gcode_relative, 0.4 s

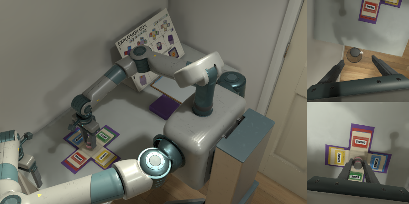R 544 139 44, 0 0 -100, 100 1 0, 42. L 555 467 120, -1 0 -100, -94 -35 0, 110. Base. Camera -356 746 1431, 44 -52 -73, -77 -64 0

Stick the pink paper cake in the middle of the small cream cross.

T1 G91 G1 X0.2 Y-1.1 Z-23.5 A-0.1 B-0.3 C0.0 S35.0
